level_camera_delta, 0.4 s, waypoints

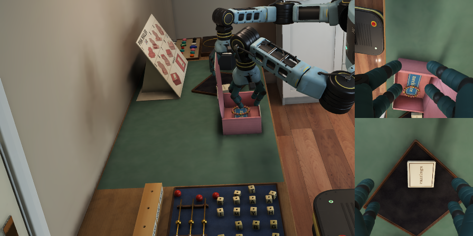R 123 735 1799, 0 100 1, -99 0 -14, 103, tips 19 -61 132, 19 58 132, -19 58 132, -19 -59 132. L 152 664 1340, 2 98 21, -100 3 -6, 32, tips 18 24 131, 19 -24 131, -19 -24 131, -19 24 131. Base. Camera 1640, -5 46 88, 99 11 0

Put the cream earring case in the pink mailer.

R499502500500500500499t500504499i500499499m500498499r500502499 L500500500500500500500i500500500m500500500r500500500
